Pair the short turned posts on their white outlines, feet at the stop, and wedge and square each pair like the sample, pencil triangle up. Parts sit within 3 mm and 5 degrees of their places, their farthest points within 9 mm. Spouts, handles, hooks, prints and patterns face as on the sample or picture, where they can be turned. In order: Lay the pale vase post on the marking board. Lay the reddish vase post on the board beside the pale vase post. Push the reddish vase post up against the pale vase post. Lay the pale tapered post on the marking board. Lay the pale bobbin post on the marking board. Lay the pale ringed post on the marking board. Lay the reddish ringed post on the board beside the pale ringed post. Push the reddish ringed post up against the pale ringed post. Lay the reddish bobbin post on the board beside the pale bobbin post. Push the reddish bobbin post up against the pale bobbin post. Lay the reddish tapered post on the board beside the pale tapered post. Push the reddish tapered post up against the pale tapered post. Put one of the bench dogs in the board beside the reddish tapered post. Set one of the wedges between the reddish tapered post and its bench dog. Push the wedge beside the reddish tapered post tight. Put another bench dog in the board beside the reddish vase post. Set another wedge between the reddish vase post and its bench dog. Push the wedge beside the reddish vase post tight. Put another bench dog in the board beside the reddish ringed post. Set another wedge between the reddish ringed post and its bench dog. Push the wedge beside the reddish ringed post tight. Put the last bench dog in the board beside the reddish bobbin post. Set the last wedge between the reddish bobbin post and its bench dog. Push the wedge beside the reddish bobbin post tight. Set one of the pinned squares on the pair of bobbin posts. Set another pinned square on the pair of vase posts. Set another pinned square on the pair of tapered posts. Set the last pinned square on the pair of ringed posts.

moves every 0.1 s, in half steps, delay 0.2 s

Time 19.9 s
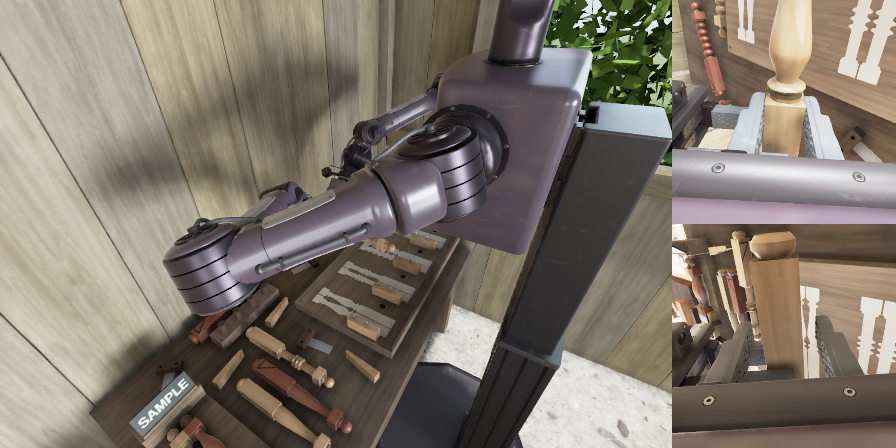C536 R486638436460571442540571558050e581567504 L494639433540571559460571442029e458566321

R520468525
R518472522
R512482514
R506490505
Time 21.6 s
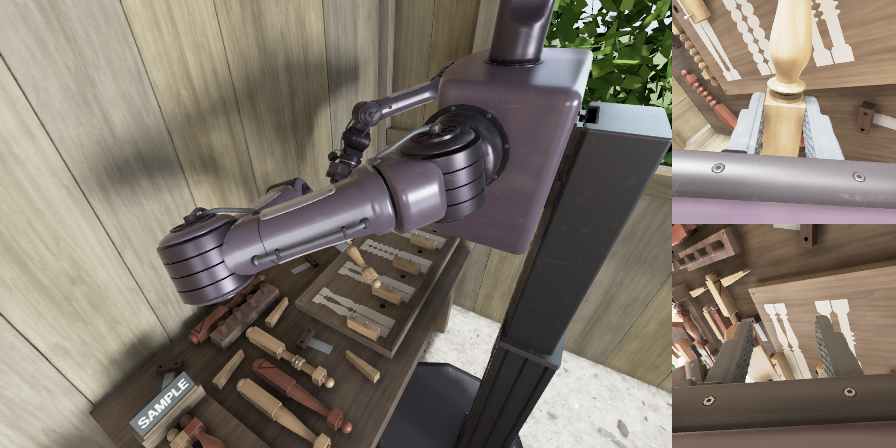C536 R489638462467583456573553544048e583561506 L496643424532582548412545482029e456560322

R497532603513552466500 L513516459505574545500e492478523
R497532603515554470500 L510516459504576544500
R497532603516554474500 L510516459503576539500
R498538604517556476500 L509518457502578538500
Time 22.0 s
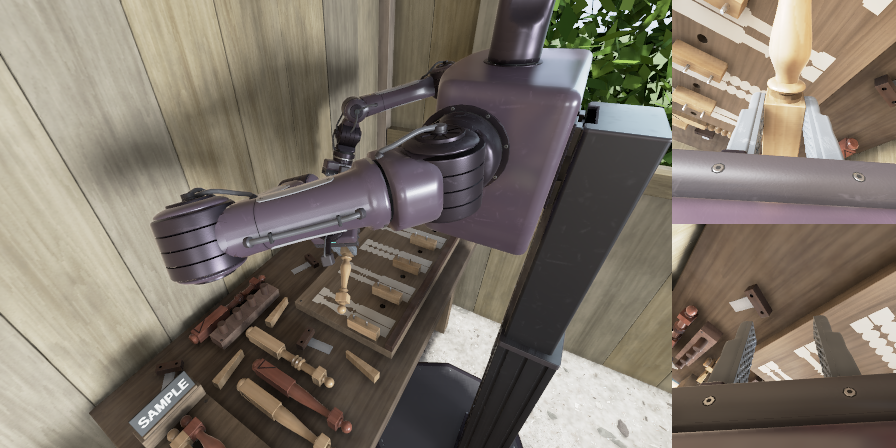C536 R488645485477594474595527513047e575561504 L498647415525590536408511537029e455556326

R498548602519556479500 L512518458498580536500e495484538
R498560594520552483500 L510520459496580532500e495482545
R498572577518542487500 L510522459495582531500e494486543
R500576556514530492500 L510522459495582528500e497486544
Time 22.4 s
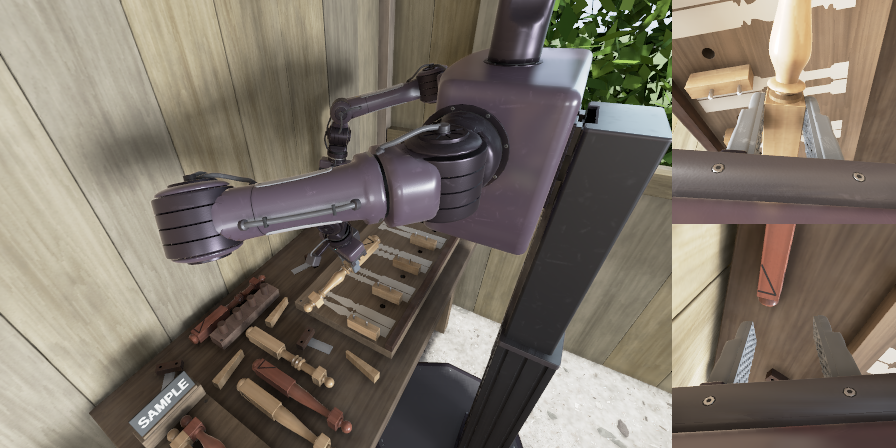C536 R487655508487599495596511473047e563563500 L500651406516596523446489583029e454552333

R501562529508516497500 L510524459492582523500
R501542509504506499500 L510528459489582522500
R502520499 L510536459488580518500
L511542463488576514500e507526544
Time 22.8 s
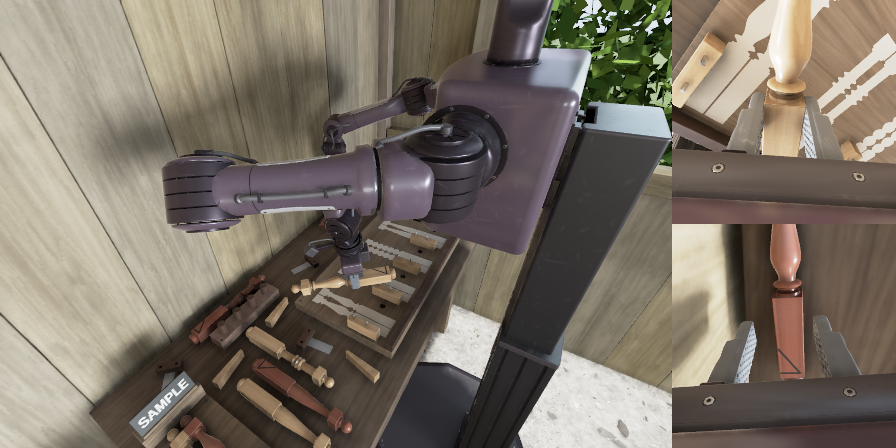C536 R486670519493600504589508456047e555570494 L502657397508599510509489599029e454551344

L508540473490554510500e503536525
L504534485496528505500e505528514
L501520492500510503500
hold
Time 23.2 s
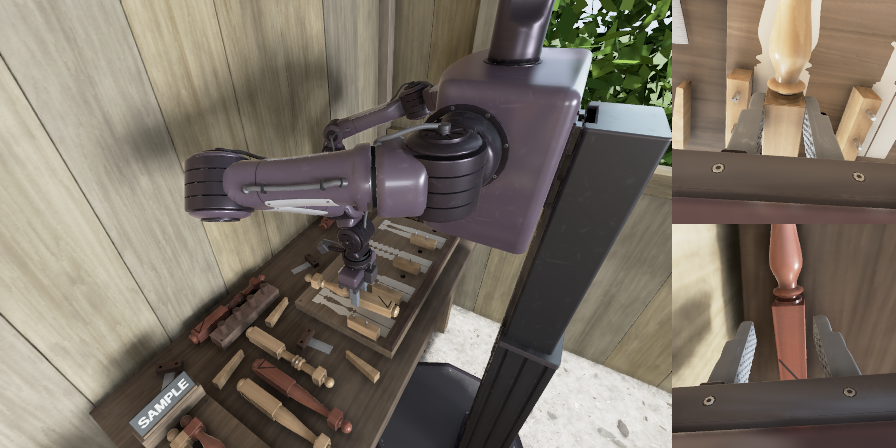C536 R487672519493600505589509456047e555570494 L503666390501600500555500584029e455557351

hold
hold
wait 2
R502498496
hold
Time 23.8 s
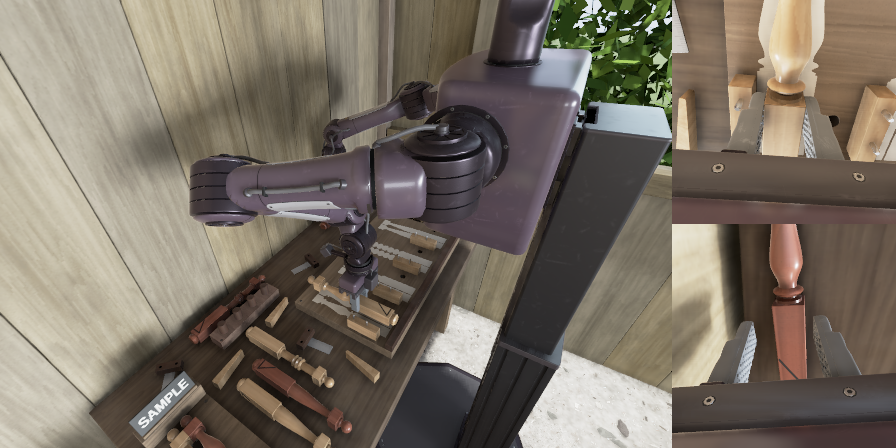C536 R486672519493600505589509456047e555570494 L503668390500600500556500583029e455557351

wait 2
L500508500
L500518500499500498500e504524492
L502526499e504536485
L500528500e504530492
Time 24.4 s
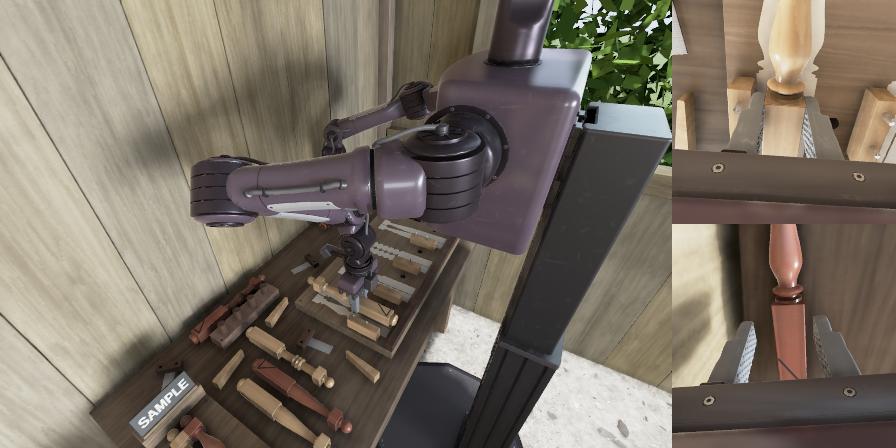C536 R487672519493600505589509456047e555570494 L503670390500600500556500583029e455559350

L502524499
L502522499502500503510
L502512499501500502505
hold
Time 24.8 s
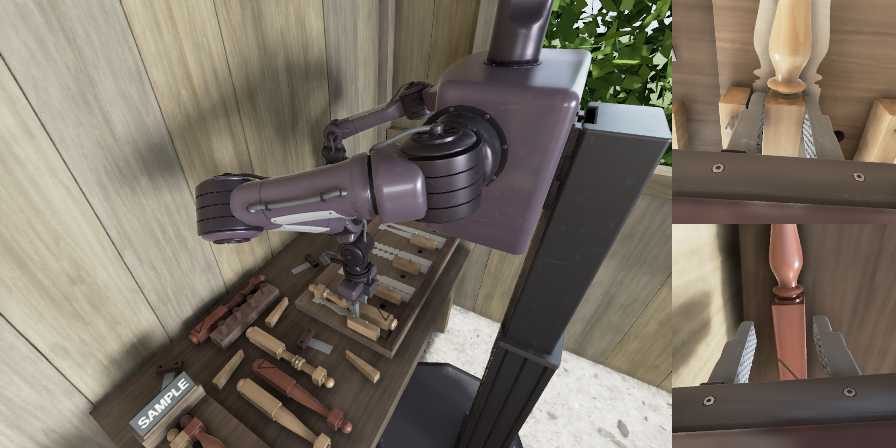C536 R486672519493600505589509456047e555570494 L503675390500600500556500583030e456565350

hold
hold
hold
hold
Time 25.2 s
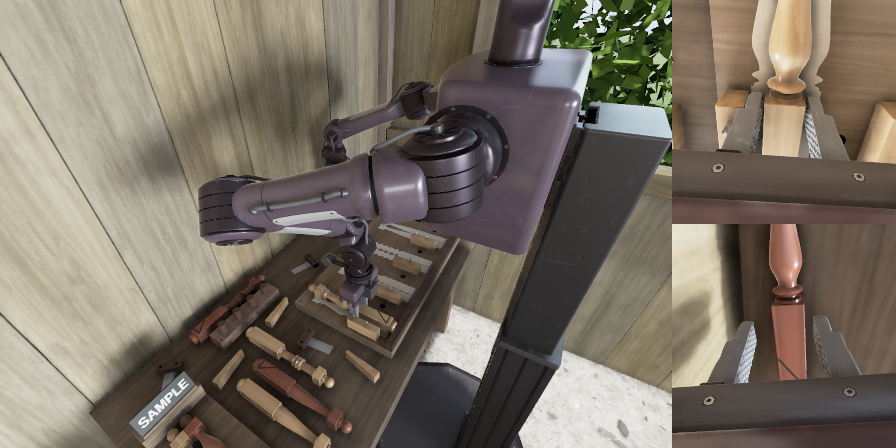C536 R486672519493600505589509456047e555570494 L503676390500600500556500583034e456565350

hold
R504510495 L500482497
R504524495 L500462497
R504534495 L502436499
